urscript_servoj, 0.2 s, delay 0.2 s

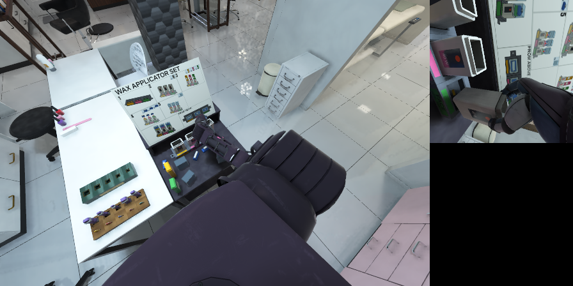R joints 3 19 -8 91 -26 -61 7, 470 -345 141, -2 -66 -75, 100 -3 0, 34, tips 12 15 105, 20 62 105, 6 62 105, -9 35 48, -18 35 44. Torso joints 815. Base. Head -44 61. Camera 98 -48 783, 35 -34 -87, -69 -72 0
servoj([0.0611, 0.3362, -0.1383, 1.5948, -0.4499, -1.0696, 0.1171])
rq_move(147)
set_thumb([0.012, 0.015, 0.105])
set_index([0.020, 0.062, 0.105])
set_middle([0.006, 0.062, 0.105])
set_ring([-0.009, 0.035, 0.048])
set_little([-0.018, 0.035, 0.044])
set_torso([0.815])
set_base([0.000, 0.000, 0.0000])
set_head([-0.7664, 1.0635])

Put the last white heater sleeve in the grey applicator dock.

servoj([0.1489, 0.2299, -0.1403, 1.4574, -0.6085, -1.1329, 0.2315])
rq_move(193)
set_thumb([0.012, 0.023, 0.103])
set_index([0.019, 0.059, 0.105])
set_middle([0.005, 0.058, 0.104])
